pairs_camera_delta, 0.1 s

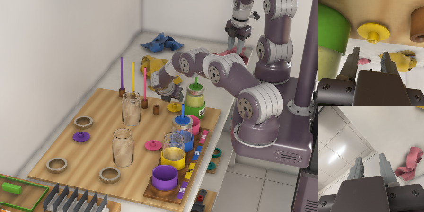R 313 -236 2193, -6 75 66, -70 -50 51, 34. L 66 -38 2200, 28 26 93, -91 -24 34, 46. Base. Camera 1211, 2 -85 -53

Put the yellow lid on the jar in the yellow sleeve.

R: position x=+0 y=+0 z=+0 | L: position x=+0 y=+1 z=+0 | base forward=+0 left=+0 turn_left=+0.0
